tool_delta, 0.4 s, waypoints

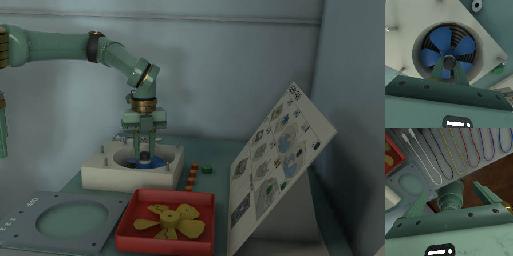R -293 192 401, 0 100 0, -37 0 -93, 110. L -117 357 853, 0 100 0, 95 0 31, 26. Base. Camera 1205, 1 31 95, 100 -3 0

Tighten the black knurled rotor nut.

R500500500 L501500500500500500512 B500500500
